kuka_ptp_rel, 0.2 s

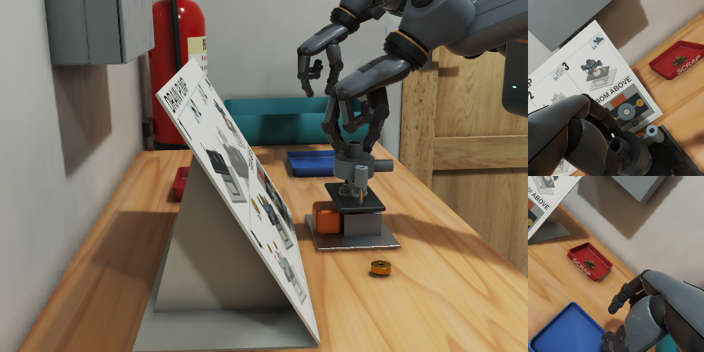R joints 71 89 -54 120 -102 72 -128, 509 -189 171, -1 0 -100, 100 0 -1, 14, tips 17 26 124, 25 67 125, 6 44 75, -13 40 66. L joints 110 90 -113 131 65 -48 70, 560 202 141, 2 -2 -100, -100 10 -2, 18, tips 17 -30 123, 25 -64 124, 6 -64 124, -14 -43 56. Torso joints 515. Camera 858 1059 341, -18 -95 -27, -98 19 -2

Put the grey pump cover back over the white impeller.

R: GRIP(13.6)
L: PTP_REL {A1 -1.38, A2 -0.43, A3 -0.33, A4 -0.03, A5 -2.08, A6 0.74, A7 1.27}
L: GRIP(2.7)
